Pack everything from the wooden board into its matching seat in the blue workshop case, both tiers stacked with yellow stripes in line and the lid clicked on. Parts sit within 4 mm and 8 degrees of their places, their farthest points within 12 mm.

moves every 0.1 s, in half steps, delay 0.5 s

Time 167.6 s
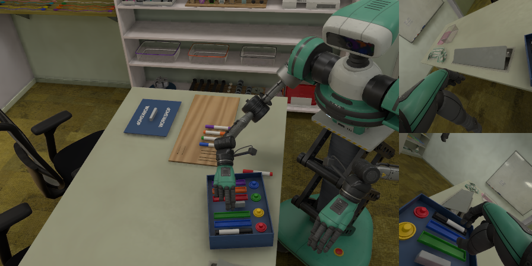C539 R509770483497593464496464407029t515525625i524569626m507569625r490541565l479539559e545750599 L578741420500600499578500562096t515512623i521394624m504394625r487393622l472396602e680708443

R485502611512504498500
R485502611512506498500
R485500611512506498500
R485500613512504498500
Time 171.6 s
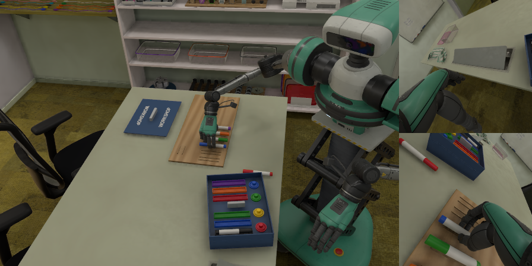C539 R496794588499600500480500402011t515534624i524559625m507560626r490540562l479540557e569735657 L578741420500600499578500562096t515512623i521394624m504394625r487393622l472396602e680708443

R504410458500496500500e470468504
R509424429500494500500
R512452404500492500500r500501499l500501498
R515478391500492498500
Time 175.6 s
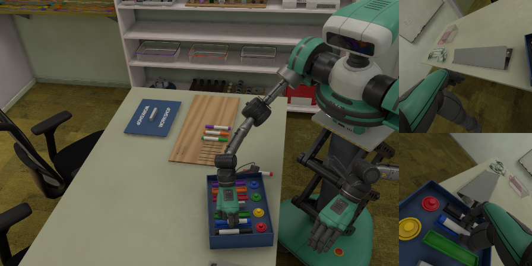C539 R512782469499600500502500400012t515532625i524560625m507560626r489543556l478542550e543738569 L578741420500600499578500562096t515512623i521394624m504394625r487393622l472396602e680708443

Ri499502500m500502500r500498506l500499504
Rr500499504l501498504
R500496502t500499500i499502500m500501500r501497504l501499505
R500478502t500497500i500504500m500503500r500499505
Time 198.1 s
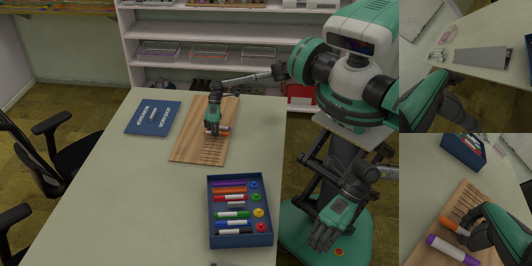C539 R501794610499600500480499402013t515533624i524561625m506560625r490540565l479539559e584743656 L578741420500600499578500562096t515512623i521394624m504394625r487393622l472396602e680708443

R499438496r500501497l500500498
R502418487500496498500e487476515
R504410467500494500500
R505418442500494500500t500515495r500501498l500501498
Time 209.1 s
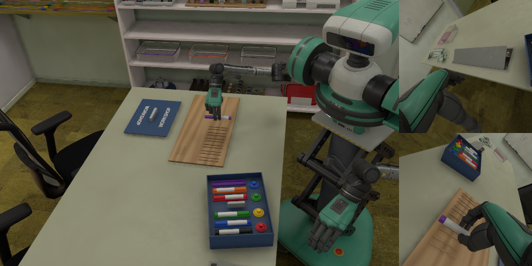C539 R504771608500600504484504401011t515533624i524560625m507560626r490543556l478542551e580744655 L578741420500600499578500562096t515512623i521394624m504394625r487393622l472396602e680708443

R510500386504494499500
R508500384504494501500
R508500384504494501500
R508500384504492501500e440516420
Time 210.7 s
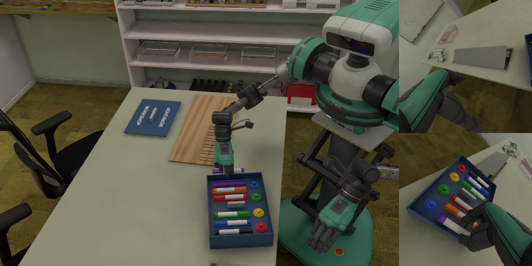C539 R511774519498598521503521402011t515533624i524560625m507560626r490543556l478542551e541746606 L578741420500600499578500562096t515512623i521394624m504394625r487393622l472396602e680708443

R500510500t502515495i498492497
R500524500500498500500
R500532502
R500528502t502513496i499493498m499493497
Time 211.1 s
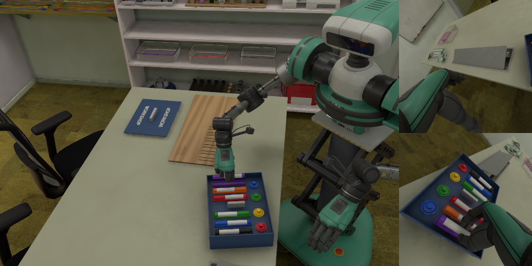C539 R511775519498598521503521402011t515533624i524560625m507559626r490543556l478542551e541746605 L578741420500600499578500562096t515512623i521394624m504394625r487393622l472396602e680708443

R500518500t501506499i500497499m500497499
R499504496t499500500i500501500m500501500
Rt500499500i500501500
Rt500499500i500502500m500502500
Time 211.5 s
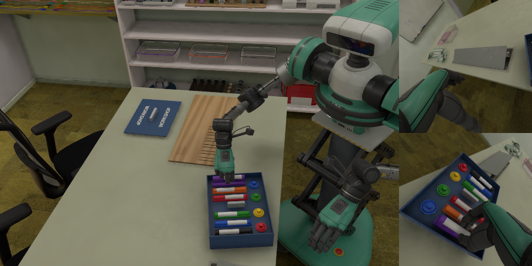C539 R511779518498598521504521402011t515533624i523559625m507559626r490543556l478542551e542747606 L578741420500600499578500562096t515512623i521394624m504394625r487393622l472396602e680708443

Rt500498500i500502500m500502500
Rt500496500i500504500m500504500
Rt500497500
Ri500502500m500503500
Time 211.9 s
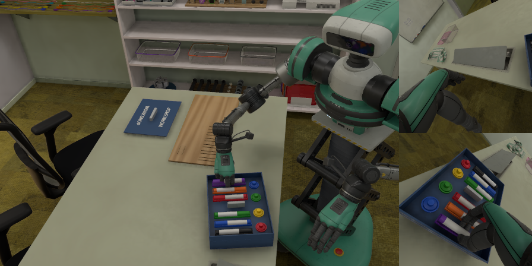C539 R511782518498598521504521402014t515532625i524560625m507560626r490543556l478542551e543748605 L578741420500600499578500562096t515512623i521394624m504394625r487393622l472396602e680708443

Rm500502500
Rm500502500
hold
R500490500
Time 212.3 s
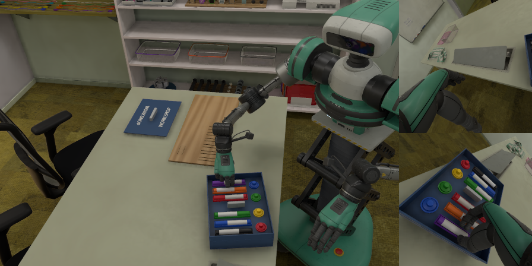C539 R511781518498598520504521402021t515528625i524564625m507564626r490543556l478542551e543748605 L578741420500600499578500562096t515512623i521394624m504394625r487393622l472396602e680708443

R500478500
R500460500m500502500r500499502l500499501
R500446500m500501500r500498505l501497503
R500438500m500499500r500499504l500498505
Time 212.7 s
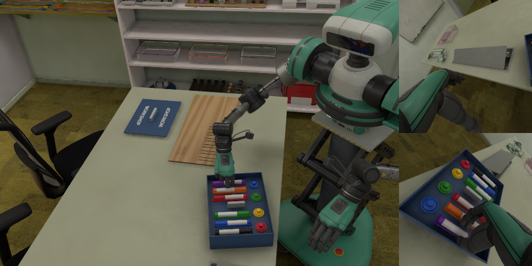C539 R511781518498598520504520402022t515528625i524565625m507565625r490543556l478542551e543748606 L578741420500600499578500562096t515512623i521394624m504394625r487393622l472396602e680708443

R500436498t500501500r500498506l500499503
R500448500r500499505l500500502
R500462500r500499504l500501503
R500478500
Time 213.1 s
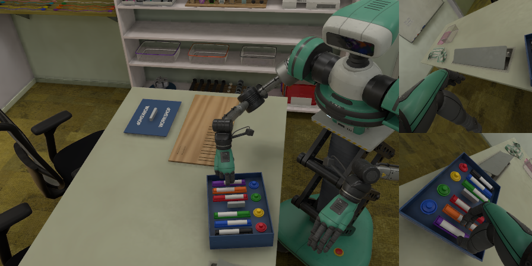C539 R511774518498598521504521402023t515528625i524565625m507567626r490542558l478540552e541746605 L578741420500600499578500562096t515512623i521394624m504394625r487393622l472396602e680708443

Rr500500502l500500503
hold
Rl501500501
Rl501500501
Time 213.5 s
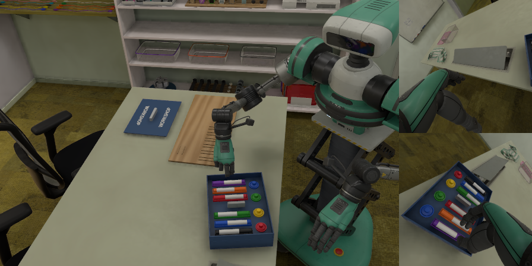C539 R511764518498598521503521402022t515529625i524565625m507565626r490540564l478539556e538743603 L578741420500600499578500562096t515512623i521394624m504394625r487393622l472396602e680708443

B498496500
B493486500
R501498504 B487476500
B485471499
B487474499
B492484499
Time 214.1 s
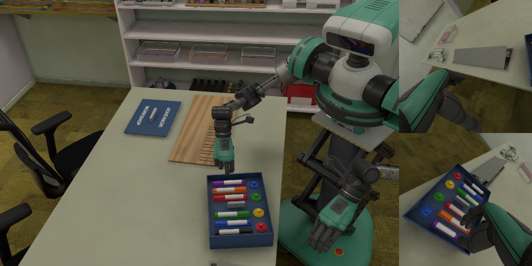C539 R511762518498598521504521402022t515529625i524565625m507565626r490540566l479539559e538742603 L578741420500600499578500562096t515512623i521394624m504394625r487393622l472396602e680708443

hold
hold
hold
hold
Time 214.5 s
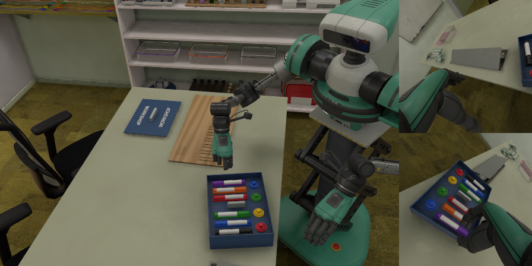C539 R509762529498598520503520402021t515529625i524565625m507565626r490540566l479539560e536742615 L575741431500600499578500562096t515512623i521394624m504394625r487393622l472396602e678708455

hold
hold
hold
hold
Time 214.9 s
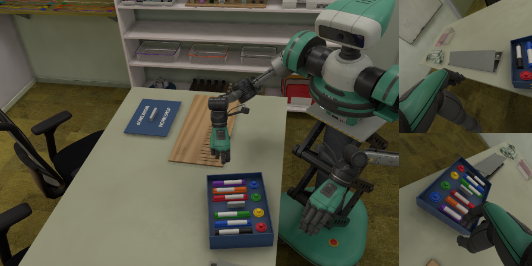C539 R509762531498598521503521402021t515529625i524565625m507565626r490540566l479539560e536742616 L575742432500600500578500562096t515512623i521394624m504394625r487393622l472396602e678708456

hold
hold
R489500518t500498500i500502500m500502500 L505498503
R476502535t500497500i500503500m500503500 L507500505
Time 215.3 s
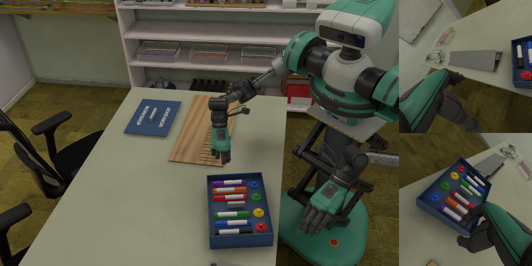C539 R508762532498598520503520402021t515529625i524565625m507565626r490540566l479539560e536742616 L574741434500600499578500562096t515512623i521394624m504394625r487393622l472396602e677708456

R461506552498508500500 L507500503
R453508564496516499500
R448506569494524499500
R450506569492528502500
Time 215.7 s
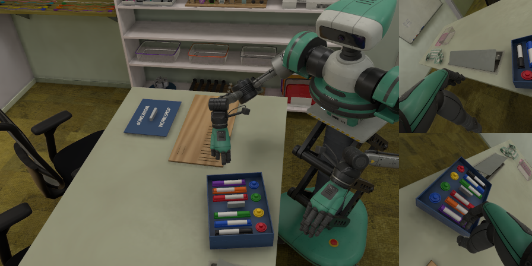C539 R508762532498598521503521402022t515529625i524565625m507565626r490540566l479539560e536742617 L575741434500600499578500562096t515512623i521394624m504394625r487393622l472396602e678708456

R452506566492528502500
R452506566492528502500
R452506566492530502500
R452506566492530502500
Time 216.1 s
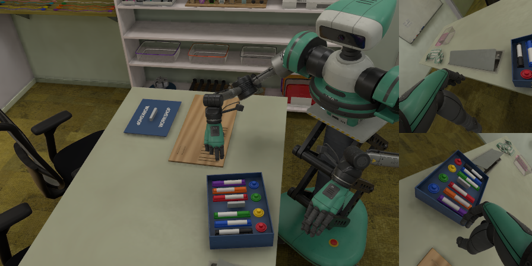C539 R499764545500598518494518402027t515526625i524568625m507568626r490540566l479539560e537742627 L576741434500600499578500562096t515512623i521394624m504394625r487393622l472396602e679708456

R454506568493530503500
R454506568494530503500
R454508566494530503500
R452508566493528505500
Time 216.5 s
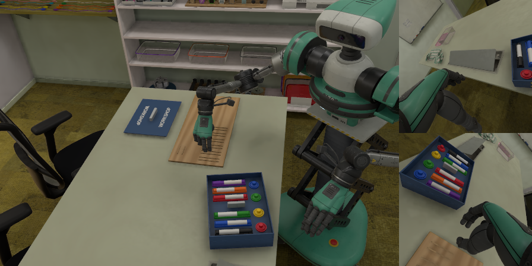C539 R490765557502599512476512404027t515526625i524568625m507568626r490540566l479539560e540741639 L576741434500600499578500562096t515512623i521394624m504394625r487393622l472396602e679708456

R454508566493528505500
R454506566495530505500
R454506566495530505500
R454506566495530505500
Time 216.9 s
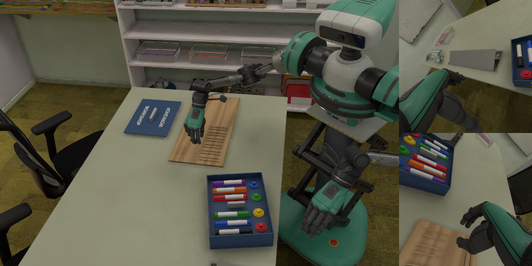C539 R480766570503600506455507411027t515526625i524568625m507568626r490540566l479539560e545740649 L576741434500600499578500562096t515512623i521394624m504394625r487393622l472396602e679708456

R454506566495530505500
R454506566495530507500
R456508566495528507500
R456508566495528507500
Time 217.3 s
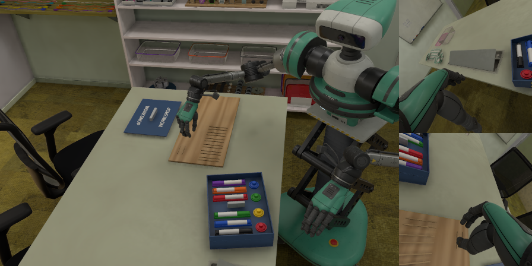C539 R469768585499600500436500423027t515526625i524568625m507568626r490540566l479539560e549740654 L576741434500600499578500562096t515512623i521394624m504394625r487393622l472396602e679708456

R456506566495530507500
R455506564498530509500
R455506564498530509500
R453508564498530509500
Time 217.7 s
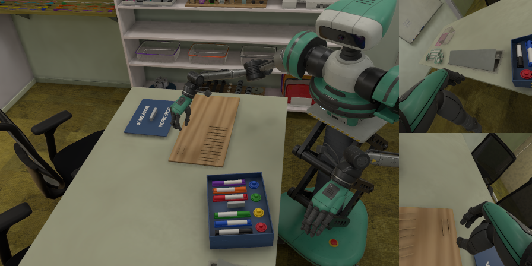C539 R461769597496600497423494437027t515526625i524568625m507568626r490540566l479539560e552740657 L576741434500600499578500562096t515512623i521394624m504394625r487393622l472396602e679708456

R453508564498528509500
R455506564498528509500
R455506564500530508500
R455506564500530508500
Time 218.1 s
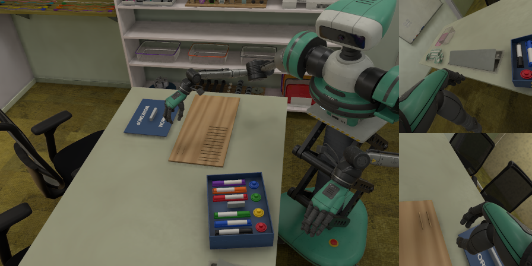C539 R450771612489599495410488457027t515526625i524568625m507568626r490540566l479539560e554741657 L576741434500600499578500562096t515512623i521394624m504394625r487393622l472396602e679708456

R455506564500530508500
R455506564500530510500
R453506562500530510500
R455508562502528510500
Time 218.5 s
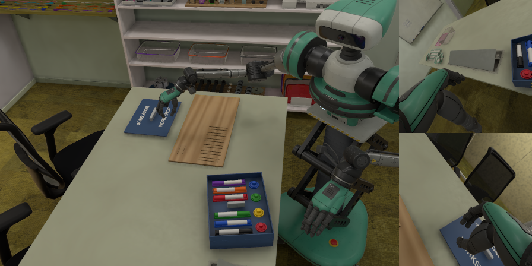C539 R440772626482598496404482477027t515526625i524568625m507568626r490540566l479539560e553742656 L576741434500600499578500562096t515512623i521394624m504394625r487393622l472396602e679708456

R455512560502528508500
R456516557502528508500
R468524543502524508500
R480526524503516506500
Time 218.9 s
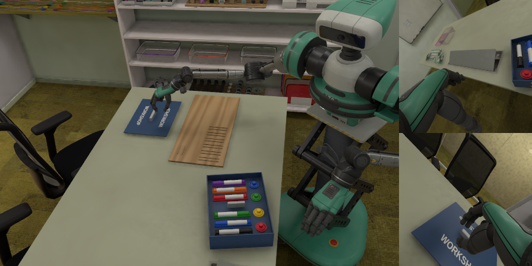C539 R432773638477597498403477495027t515526625i524568625m507568626r490540566l479539560e549741653 L576741434500600499578500562096t515512623i521394624m504394625r487393622l472396602e679708456

R492518510
R496504503500502502500
hold
R502500500
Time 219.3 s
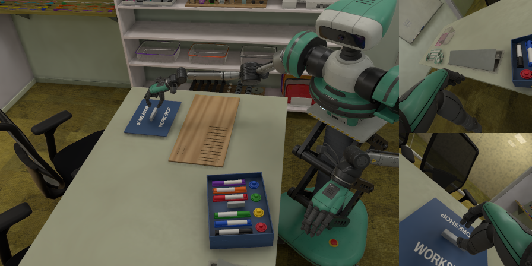C539 R422777651471596504406471516027t515526625i524568625m507568626r490540566l479539560e544740647 L576741434500600499578500562096t515512623i521394624m504394625r487393622l472396602e679708456

hold
R500502500
R500516502
R501534504
